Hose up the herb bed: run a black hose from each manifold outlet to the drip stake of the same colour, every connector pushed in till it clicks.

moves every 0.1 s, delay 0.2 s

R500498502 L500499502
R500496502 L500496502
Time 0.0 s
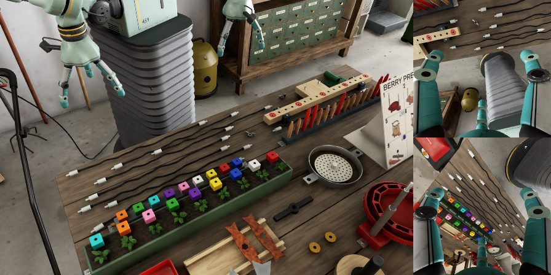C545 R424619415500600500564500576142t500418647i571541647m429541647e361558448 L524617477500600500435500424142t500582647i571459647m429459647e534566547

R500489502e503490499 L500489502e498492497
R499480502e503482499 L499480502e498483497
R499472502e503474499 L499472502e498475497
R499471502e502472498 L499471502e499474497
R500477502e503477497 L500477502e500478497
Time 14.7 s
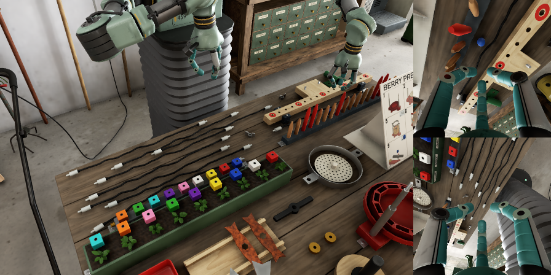C545 R503627451509600503456501590036t500474646i523513647m477513647e435587424 L633676501500600500400500499022t500519646i516490646m484490646e616592566

hold
L498499500
hold
hold
R498499500500497500500 L499501500500499500500
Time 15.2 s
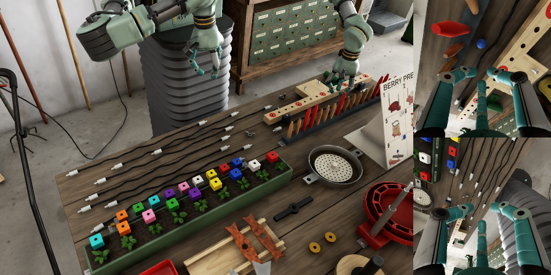C545 R503627451509600503456501590036t500474646i523513647m477513647e435587424 L633680501500600500400500499022t500519646i516490646m484490646e616595565

R498499500500495499500 L499504500
R498499501499491499500 L499511500
R499499501499488499500 L499518500
R499499501499487499500 L499524500
R499499500500489499500 L499526500
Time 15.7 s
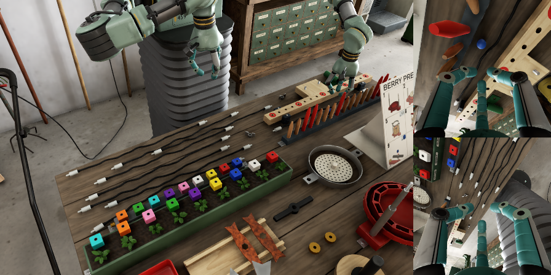C545 R503627451510599503451502587036t500474646i523513647m477513647e434586424 L633683501500600500400500498022t500519646i516490646m484490646e616597564

L499526500
L499524501
R498499501500499500500 L499522501
L499519501
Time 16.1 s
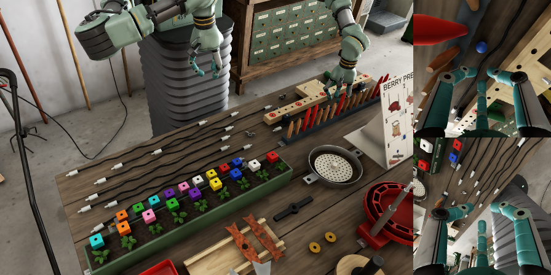C545 R504627451510599504442503582036t500474646i523513647m477513647e434586424 L633690501500600500400500498022t500519646i516490646m484490646e616600562

L499515501
L499511501
hold
L498502500
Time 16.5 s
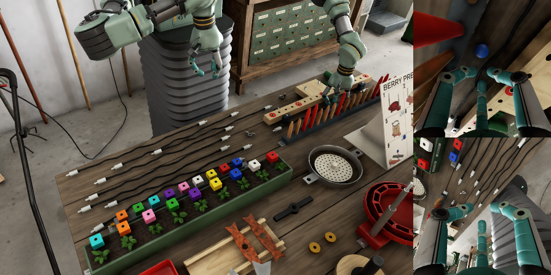C545 R503627451510599504441503581036t500474646i523513647m477513647e434586424 L633698501500600500400500498022t500519646i516490646m484490646e615604560

Li501500501m500500501
Lt500497501i498502501m502502501
Lt500496501i497502501m503502501
Lt500495500i496503500m504503500
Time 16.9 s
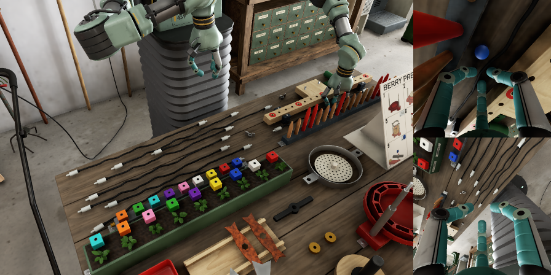C545 R503626451510599504441503581036t500474646i523513647m477513647e434586424 L633698501500600500400500498021t500519646i516490646m484490646e615605560

Lt500494500i496503500m505503500
Lt500494500i496503500m505503500
Lt500495500i496503500m504503500
Lt500494500i495503500m505503500
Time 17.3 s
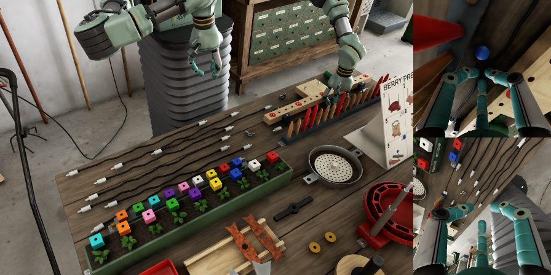C545 R503627451510599504441503581036t500474646i523513647m477513647e434586424 L633698500500600500400500498013t500514647i512492647m487492647e615605560

Lt500494500i495503500m505503500
Lt500493499i494504499m506503499
Lt500492499i493505499m507503499
L499504503t500497498i498503498m507503498
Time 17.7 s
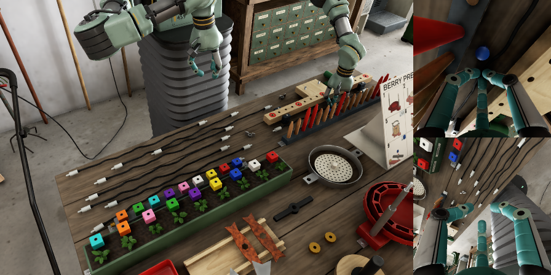C545 R503627451510599504442503581036t500474646i523513647m477513647e434586424 L633697500500600500400500498004t500508648i510493648m491495648e615605560

Li498502498m506503498
Lt500486492i484510490m516508490
Lt500476486i471516479m526514479
Lt500471480i464520469m533518469
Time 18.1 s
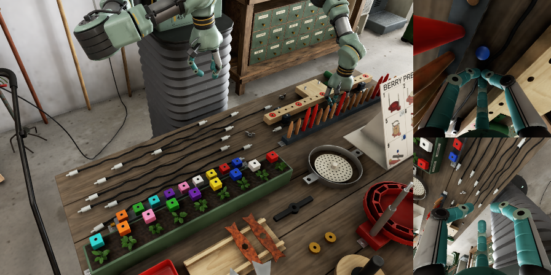C545 R503627451510599504441503581036t500474646i523513647m477513647e434586424 L633697500500600500400500498001t500506647i510494648m493497648e615605560

hold
hold
hold
hold
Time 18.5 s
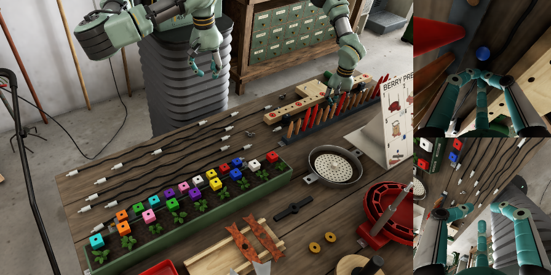C545 R503627451510599504442503581036t500474646i523513647m477513647e434586424 L633698500500600499400500498000t500504647i509494648m494496647e615605560

hold
R500499500
hold
hold
